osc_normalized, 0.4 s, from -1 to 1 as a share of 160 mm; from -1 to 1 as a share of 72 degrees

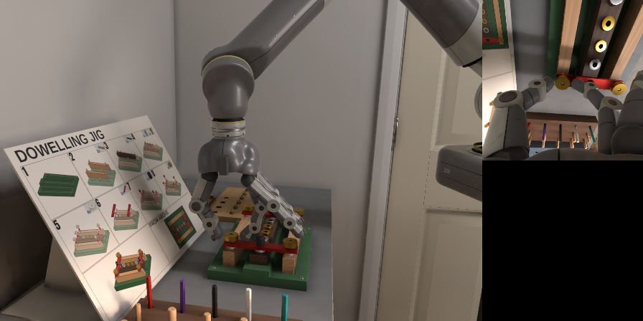R 616 -25 946, -3 1 -100, -95 32 4, 31, tips 0 -28 176, 30 122 159, 0 26 178, -30 125 157. Base. Camera 743 673 1243, -20 -95 -23, -98 20 2

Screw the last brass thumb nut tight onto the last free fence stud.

[0.000, 0.000, 0.000, -0.001, -0.002, -0.009, 0.68, 0.000, 0.023, 0.000, 0.000, -0.001, 0.007, 0.000, -0.024, 0.000, 0.000, 0.000, 0.000, 0.000, 0.000, 0.000]
